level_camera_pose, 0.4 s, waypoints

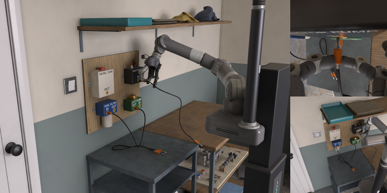R -14 414 1922, -45 89 -6, 56 34 75, 8, tips 0 -18 157, 30 94 177, 0 14 160, -30 95 177. Camera 1600, 0 26 97, 100 1 0
R497603730455589494556534575008t500500500i500500500m500500500r500500500

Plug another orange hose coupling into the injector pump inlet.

R495603731455589494557534575000t500509495i500499500m500484490
